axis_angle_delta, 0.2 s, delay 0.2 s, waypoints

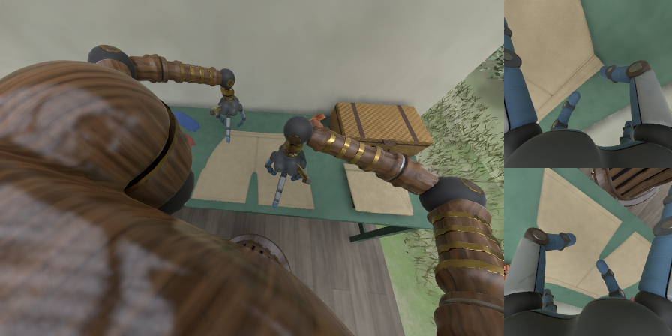R 438 137 990, 0 -1 -100, -32 95 -1, 63, tips 0 -44 178, 146 0 158, 0 38 179, -146 0 158. L 604 580 895, 0 0 -100, -53 85 0, 61, tips 0 43 179, 146 0 157, 0 -37 179, -146 0 157. Base. Head 37 60. Camera 90 44 1643, 39 30 -87, 60 -80 0

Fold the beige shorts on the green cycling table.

right position: -2.8 4.2 -0.8; rotation: 0.27 -0.02 0.96 2.7; gripper: 5.9; thumb: 0.0 0.2 0.0; index: 0.0 0.0 -0.1; middle: 0.0 0.0 0.0; ring: 0.1 0.0 0.1
left position: 0.0 -0.1 -0.4; rotation: 0.07 -0.15 0.99 0.5; gripper: 5.2; thumb: 0.0 -0.6 -0.1; index: -0.2 0.0 0.2; middle: 0.0 0.4 -0.1; ring: 0.2 0.0 0.2
base: 0.0 -0.1 0.0
